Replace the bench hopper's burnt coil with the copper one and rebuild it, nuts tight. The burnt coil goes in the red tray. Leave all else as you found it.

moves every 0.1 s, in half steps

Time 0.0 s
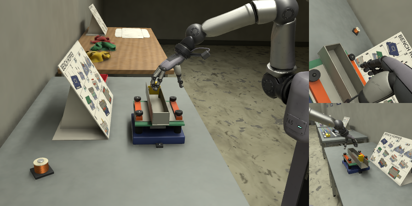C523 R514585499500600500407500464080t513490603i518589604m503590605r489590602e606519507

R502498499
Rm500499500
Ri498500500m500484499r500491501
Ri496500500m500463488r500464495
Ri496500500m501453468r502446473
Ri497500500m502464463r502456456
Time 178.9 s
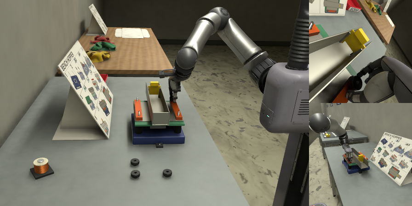C523 R520603518501600500482501598019t513517604i513562605m505536562r492534555e563533553

hold
hold
hold
R501498497501498502500t500505500i500494500
R502498499501494502500
R502498499500488500500i500494500
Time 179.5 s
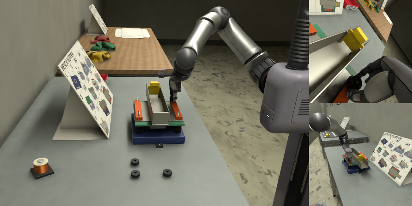C523 R521603518500600500486500599014t513520604i513558606m505536562r492534555e563532553

R504498499500474500500t500504500
R504498501500436500500t500508498i501490497e525506544
R504498501500394500500t502525491i504474489m500500498r500500498
R503498503500362500500t504537482i508463479m500500497
R501498502500350500500t503531486i505469484r500500497e573564625
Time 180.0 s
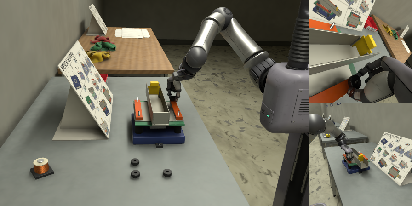C523 R521603519501600500448501585010t512523604i516555605m505536561r492534554e570534563

R497498499500346500500t506533484i503467482m500500497
R499498496500346500500t506530486i505470484m500500497r500500498
R499498496499348503500t505526489i505474488r500500498
R499498496499354503500t503519493i504480492m500500497r500500498
R498498494499358503500t501512496i502485495r500500498e535604547
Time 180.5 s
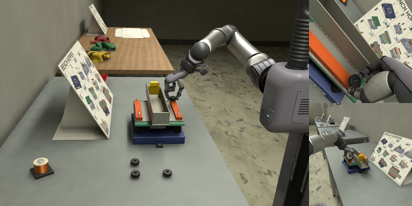C523 R520603519501600500402501482009t513524604i513555605m505536556r492534551e585555586

R498498494499362503500t501509497i502488496m500500498r500500498
R501498496498364501500t502508498i501488497m500500498r500500498
R501498496498364501500t502512497i503485496m500501498r500501498
R501498496498362501500t502519494i504478492
R500498494498356501500t502520493i504475490
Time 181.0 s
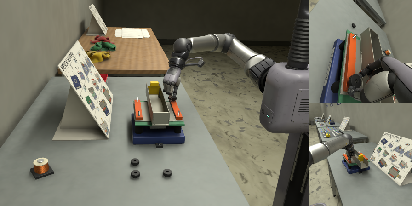C523 R520603519501600501461501408010t513524604i513556605m505537553r492535548e583562588

R502498493498350501500t502521493i504474490r500501499
R504498492497346499500t503520493
R506498494497344499500i503476491
R508498497499342498500t502518494i504478492
R509498501499358498500t502515495i503481493e422490425
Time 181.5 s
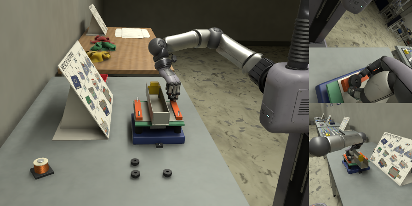C523 R520603518499600500564501423009t513524604i512556605m505537553r492536547e564555574

R507498502499404498500t502513497i503483495
R507498502499450498500t502511497i502486496
Rt503510497i502487496
Rt503509498i502489497
R503500503503500501500
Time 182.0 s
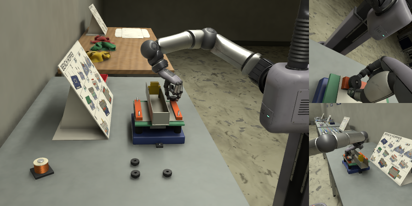C523 R520603518500600499590499457011t512523604i512555605m505537553r492536547e558555567

Rt503511497i502488496
R502498499500500500500t503513497i502487496
hold
hold
hold
hold
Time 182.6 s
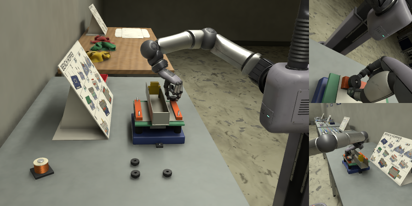C523 R520603518500600498591499458011t512523604i513555605m505537553r492536547e557555567

R503498501504512501500t501506499i501493499
R503498503504530501500t499500500i500500501
R506494504504570501500t500499500i500501500
R508490504503612501500t501497500i500502499
R509482501500640500500t502496500i500503499
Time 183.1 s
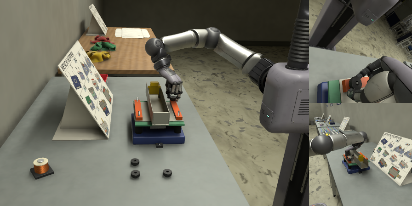C523 R521602519500600501565501424014t512520605i512558605m505537553r492536547e563555573

R510478499500652500500t501496500i500504500m500499502r500499502
R508482497498656501500i500504500m500500505r500499504e605534575
R505490496498654501500m500499506r500500505e597546565
R503494495496648501500i500501500m500499506r500499505
R501496496496642501500m500500505r500499504
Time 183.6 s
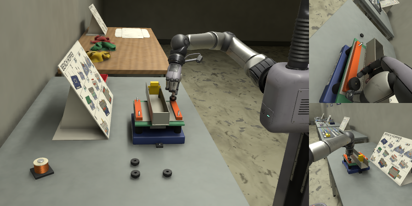C523 R522600519500600502471502404019t512517604i512562605m505536559r492535552e583561588

R500496494496636501500r500499503
R501496496498636501500r500500502e514500504
R499496496498638501500e489480491
R499496498499642503500
R497498497499646503500e445416449
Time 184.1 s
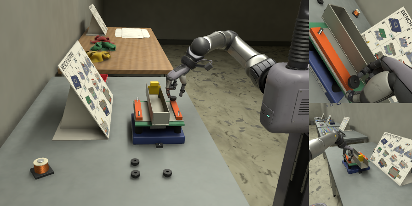C523 R522600519502600501404502472020t512517605i512562606m505537562r492534555e585560588

R497498499501650502500
R497500497501654502500i500499500
R495506497501656504500
R494512496501656504500
R493516498503656501500
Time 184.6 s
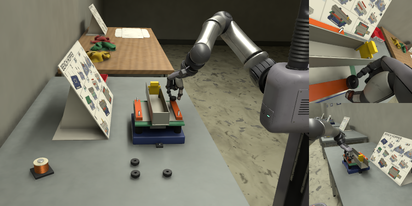C523 R521601519501600499440501580019t512517605i512562606m505537562r492534555e570538567

R495514497503636501500e446456387
R497508497503590501500e470472423
hold
R501500497501514502500
hold
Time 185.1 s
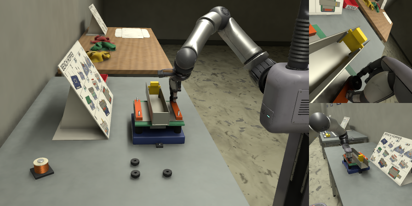C523 R521603518500600500487500599019t512517605i512562606m505537562r492534555e563532552

hold
R501498497500496500500t500503500i500497500
R502498499500494500500t500505500i500494500
R502498499500488500500t500505500i500494500
R504498499500474500500t500505500i500495500
R504498501500436500500t501507498i501491497
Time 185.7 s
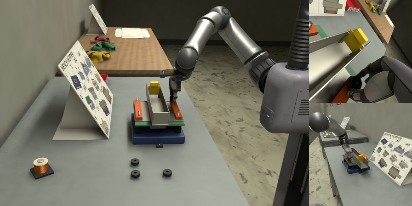C523 R521603518500600500481500598013t512521605i512557606m505537562r492534555e564532553

R504498501500394500500t502523491i504476490m500500498r500500498e545518578
R503498503500362500500t504534483i507465481m500500497
R501498502500350500500t503533484i507468483r500500497
R500498500500346500500t503534483i507467482m500500497e580592632
R499498498501346502500t501532485i506469484r500500498
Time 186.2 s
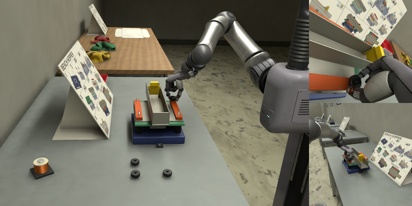C523 R521603519501600500411501545009t515524604i513554605m506537559r492534552e576540574

R499498498499348503500t500528487i506472486m500500497r500500498
R499498498499354503500t498523491i504476490r500500498
R499498496499358503500t498518494i504480493m500500497r500500498e535606549
R499498496499362503500t498515495i503482494r500500498
R497498497498364501500m500500498r500500498
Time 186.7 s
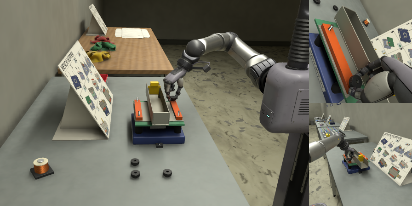C523 R520603519501600501412501453009t511524604i516556605m506537555r492534550e587563589

R497498499498364501500t503515495m500501498r500501498
R497498497498362501500t504520493i502477491
R499498496497358499500t504524491i503473488
R501498496497352499500t504526489i502471486r499501499
R503498495497346499500t506530485i501466481
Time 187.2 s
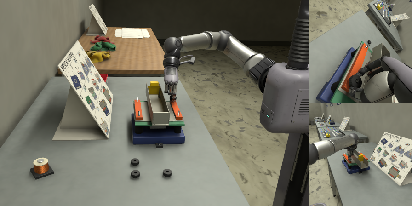C523 R520603519500600502502502400009t512525604i515556605m506538553r492535547e577559584

R503498495497344499500t505530486i504467483
R503498497497342497500t504528487i506469485
R506498498499358496500t502525489i505472487
R506498500499404498500t502522492i504475490e449498449
R504498501t502518494i504479492
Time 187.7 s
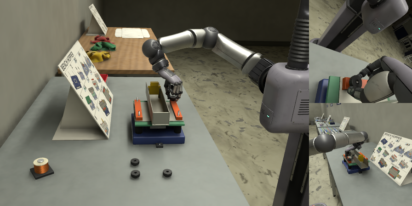C523 R520603518500600500587500450010t513524604i513556605m506538553r491536547e559554568

R504498501500484500500t502516495i503481494
Rt503516495i501482494
hold
R502498499500500500500t504516495i501483494
hold
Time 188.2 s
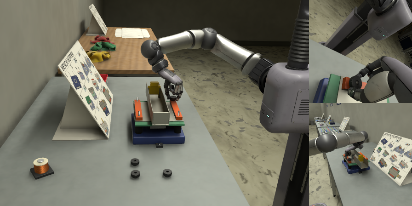C523 R520603518500600499590500457011t512523604i514555605m506538553r491536547e558555567

hold
hold
hold
R502498499500500500500
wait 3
R502498499503514501500t503510497i501490497
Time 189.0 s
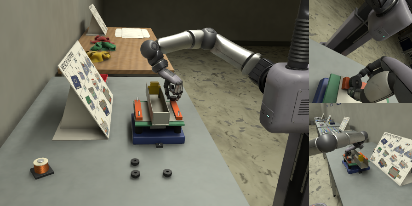C523 R520603518500600499591499459011t512523604i513555605m506538553r491536547e557555567

R502498499503532501500t500502500i500498500
R504494501503574501500t500499500i500501500
R506488500501612502500t500498500i500502500
R509482501500640500500t501497500i500503500
R510478499498652501500t501496500i500503500
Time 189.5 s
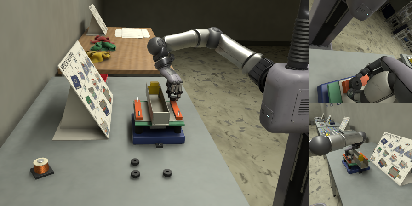C523 R521602519499600501556502417015t512520604i513558606m506538553r491536547e567555576

R508482497498654501500e606536577
R505488496498654501500i500502500m500499503r500499503
R503494495496648501500m500500505r500499504
R500496494496642501500m500500505r500500505
R500496494496638501500m500500505r501499505
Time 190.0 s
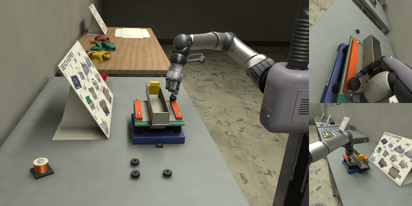C523 R522600519500600502452502412019t512517604i513561606m506537557r491535551e586562589

R501498496498636501500m500499504e515502506
R499498496498638501500r500499503e487486492
R497498499499642503500
R497498499499646503500
R497496499499650504500
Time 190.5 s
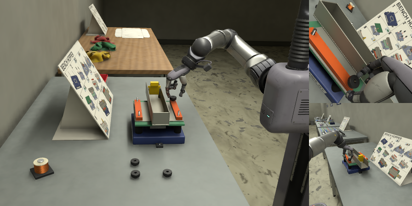C523 R522600519502600500400502493019t512517604i513562606m506536561r491534555e583556586

R497500497501654504500i499499499e422386397
R495506497501656504500
R492514496501656502500
R492516496503656501500m500500501
R495514497503636501500e447452385
